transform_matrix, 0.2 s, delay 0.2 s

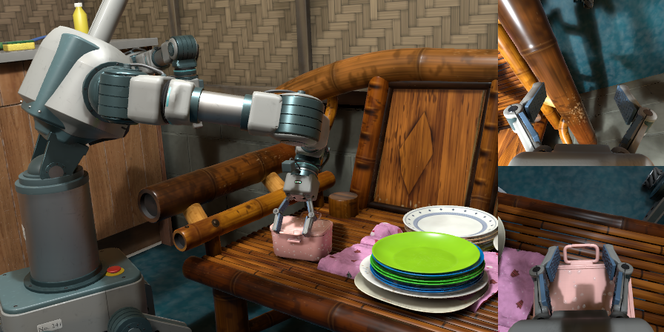R 470 -284 86, -54 -37 -76, -56 83 0, 63. L 424 159 281, 0 0 -100, 0 100 0, 96. Base. Camera -199 -1374 577, 45 86 -25, 87 -48 -7
right matrix: -0.623 -0.564 -0.542 0.470 -0.428 0.826 -0.367 -0.284 0.654 0.004 -0.756 0.086; gripper: 0.063
left matrix: -1.000 0.000 -0.002 0.424 0.000 1.000 0.001 0.159 0.002 0.001 -1.000 0.281; gripper: 0.096
base: 0.000 0.000 0.000

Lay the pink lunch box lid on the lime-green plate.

right matrix: -0.704 -0.565 -0.432 0.470 -0.485 0.825 -0.289 -0.284 0.519 0.006 -0.855 0.085
left matrix: -1.000 -0.001 -0.002 0.424 -0.001 1.000 0.002 0.159 0.002 0.002 -1.000 0.281
